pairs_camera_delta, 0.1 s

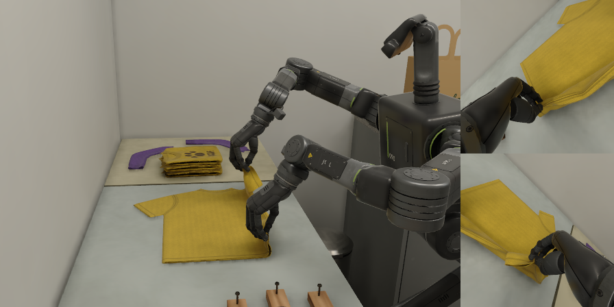R 50 41 1372, 11 94 32, -97 17 -18, 0, tips 13 52 119, 26 48 123, 4 61 126, -12 51 122, -28 53 109. L 84 191 1122, 10 94 32, 99 -13 6, 0, tips 16 -45 122, 21 -59 126, 4 -54 125, -12 -50 122, -28 -52 109. Base. Camera 587, 1 -95 -31

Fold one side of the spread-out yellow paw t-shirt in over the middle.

R: position x=-17 y=-4 z=-3 rotation rx=+0.3 ry=+3.0 rz=+0.5 thumb thumb_x=+7 thumb_y=+26 thumb_z=-18 index index_x=-7 index_y=-11 index_z=-6 middle middle_x=+1 middle_y=-15 middle_z=-7 ring ring_x=+0 ring_y=+1 ring_z=+0 little little_x=+0 little_y=+0 little_z=+0 | L: position x=-8 y=-4 z=-3 rotation rx=-0.3 ry=-1.3 rz=-0.8 thumb thumb_x=+5 thumb_y=-33 thumb_z=-20 index index_x=-1 index_y=+26 index_z=-12 middle middle_x=+1 middle_y=+11 middle_z=-5 ring ring_x=+0 ring_y=+0 ring_z=+0 little little_x=+0 little_y=+0 little_z=+0 | base forward=+0 left=+0 turn_left=+0.0
